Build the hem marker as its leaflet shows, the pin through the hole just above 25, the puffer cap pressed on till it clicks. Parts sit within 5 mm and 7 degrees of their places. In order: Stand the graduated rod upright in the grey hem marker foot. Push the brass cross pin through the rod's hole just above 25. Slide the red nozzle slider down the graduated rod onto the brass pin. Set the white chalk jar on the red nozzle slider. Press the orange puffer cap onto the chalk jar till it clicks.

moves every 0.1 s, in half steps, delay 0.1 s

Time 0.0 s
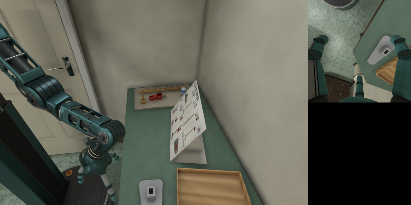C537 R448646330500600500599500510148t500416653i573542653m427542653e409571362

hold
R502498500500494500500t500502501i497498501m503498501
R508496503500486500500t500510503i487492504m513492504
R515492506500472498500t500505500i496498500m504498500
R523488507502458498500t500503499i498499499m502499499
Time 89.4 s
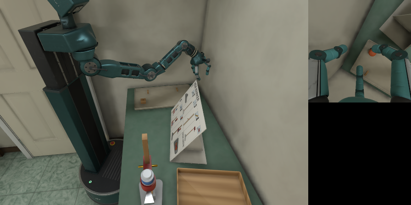C537 R572639505528596494404527494065t500459652i535520652m465520652e485619483

R460604523495496513500
R458602513495496513500
R459596509495498513500
R468574503496500511500
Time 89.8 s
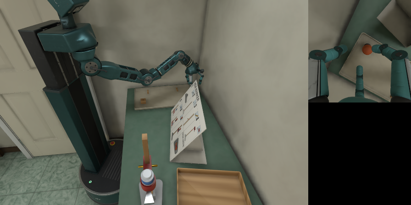C537 R563661510519598491402518490065t500459652i535520652m465520652e479628485

R478548501497500507500
R487524499
hold
hold
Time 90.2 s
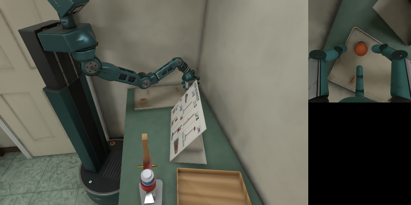C537 R558672510514598489401513489065t500459652i535520652m465520652e476633484

hold
R502510498498500502500
R502522498
R500536498
R500544498t500502500i499499500m501499500
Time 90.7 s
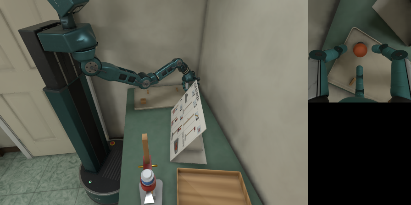C537 R558674510513598488401512489065t500459652i535520652m465520652e476633484

R500544498t500505499i494497499m505497499
R500534498t500502500i499499500m501499500
R500522500t500504499i495497499m505497499
R500514500t500511497i487492496m513492496
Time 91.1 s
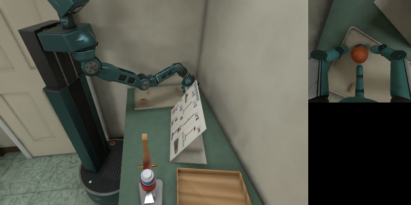C537 R558682510513598488401512489058t500462652i532518652m468519652e475635484

R500508500t500502500i497498500m503498500
Rt500497502i504502502m497502502
R500500500t500494502m492505503
Rt500501501i500500502m500500502
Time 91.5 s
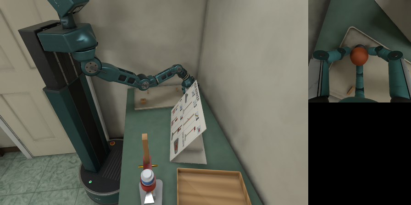C537 R558684510513598488401512489048t500466652i527516651m473516651e475636484

Rt500505500i496498500m504498500
Rt500507500
Rt500505500i495497500m505497500
Rt500505500i495497500m505497500
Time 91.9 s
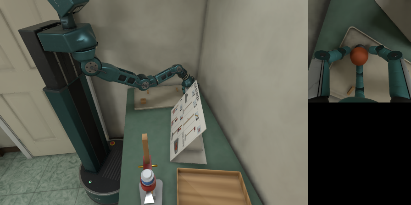C537 R558684510513598488401512489047t500468652i528516653m472516653e475636484

Rt500503499i495497499m504497499
Rt500514495i483490492m517490492
Rt500523490i472484484m527484484
Rt500521491i474485485m526485486
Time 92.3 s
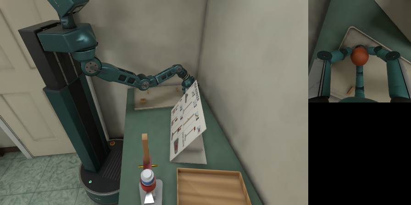C537 R558684510513598488401512489040t500472652i524514653m476514652e475636484

Rt500519492i476486487m523487488
Rt500517492i478487488m522488489
Rt500516493i479488489m520488490
Ri480488490
R500498500
R500490500t500515494m520489491
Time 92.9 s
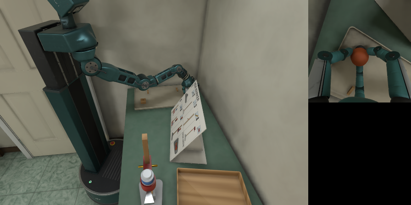C537 R558684510513598488401512489038t500473652i524514652m477514652e475636484

R500478500
R500462500i480489490
R500446500
R504434499
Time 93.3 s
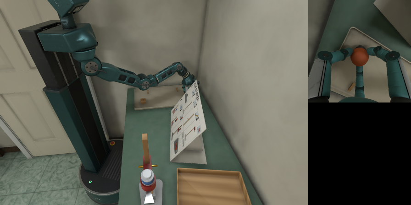C537 R558679510513598488401512489038t500473652i524514652m476514652e475635484

R509428496502502498500
R521420491501502496500
R530410487500504492500
R538400479500504490500
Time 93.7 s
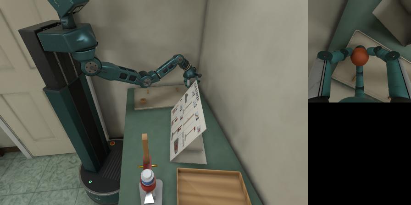C537 R561664509516598489402515490038t500473652i524514652m476514652e478631484

R539398473499506488500
R537398465498508490500
R533402456498510492500
R528408443498512492500i481489491m519489491
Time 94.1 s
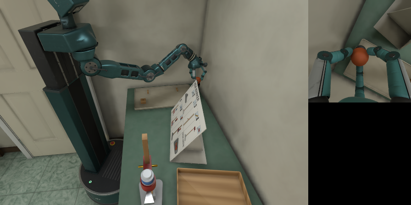C537 R569643503522597487403522495038t500473652i524514652m476514652e484621484

R524416431499514494500
R519426418498518498500
R515436409498520502500
R507450400497522505500
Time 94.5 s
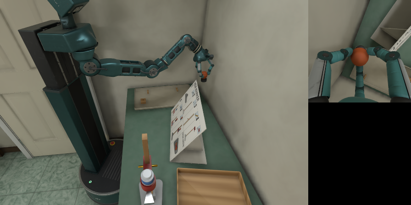C537 R574626488523596484403524505038t500473652i524514652m476514652e490611480

R503460393497522507500
R498470390499524506500
R494476389499524506500
R490480388499524506500
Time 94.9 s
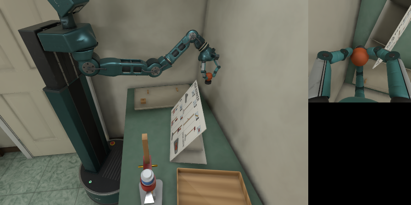C537 R574619466517597480404521521038t500473652i524514652m476514652e494604470

R488482388500524508500
R486482388502524508500
R484482389501524506500
R479482388501524504500
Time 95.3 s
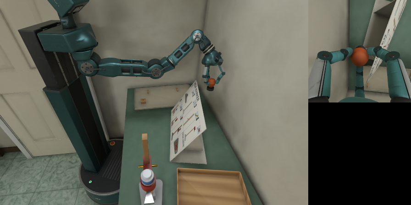C537 R571615443508597479408515537038t500473652i524514652m476514652e497601459

R478480390500524502500
R476478391500524502500
R474474391500524500500
R472472391500522498500
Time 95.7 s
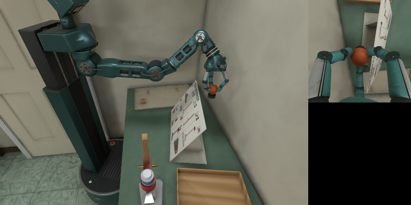C537 R566611420503598478416514552038t500473652i524514652m476514652e498597447

R471470394498522498500
R469468396498520498500
R467466397497520497500
R463466398499520494500
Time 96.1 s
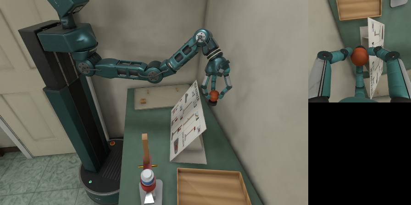C537 R560604398501597477425515564038t500473652i524514652m476514652e497593435

R461464398496520493500
R457464399497520495500
R454464402497520495500
R450464404497520495500
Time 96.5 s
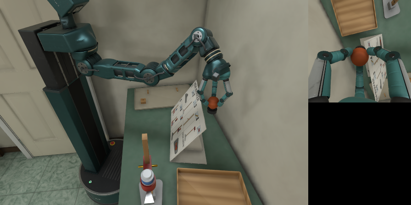C537 R552597377501597476435519574038t500473652i524514652m476514652e494589423

R446468405497520495500
R443470406497520495500
R439474407497520495500
R435478410497520497500
